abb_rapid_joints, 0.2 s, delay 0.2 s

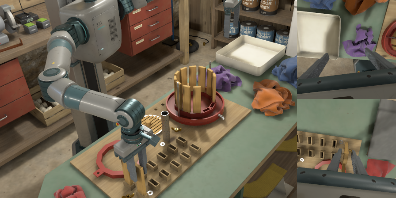R joints 95 56 -94 55 -88 91 14, 678 -611 136, -1 0 -100, -25 -97 0, 34. L joints 109 45 -97 83 102 -97 38, 666 339 257, 0 0 -100, 0 -100 0, 128. Torso joints 654. Base. Camera 1143 -1193 967, -46 68 -58, 86 51 -9
T_ROB_R: MoveAbsJ [94.9,55.6,-94.4,55.3,-87.6,91.4,14.2], vmax, fine, tool0;
T_ROB_R: g_MoveTo 34.1;
T_ROB_L: MoveAbsJ [108.5,45.2,-97.3,83.4,102.2,-97.3,38.2], vmax, fine, tool0;
T_ROB_L: g_MoveTo 128.0;
Set_torso [654.1];
Set_base [0.0,0.0,0.0];

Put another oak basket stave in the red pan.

T_ROB_R: MoveAbsJ [94.7,55.8,-94.2,55.7,-87.5,91.0,14.5], vmax, fine, tool0;
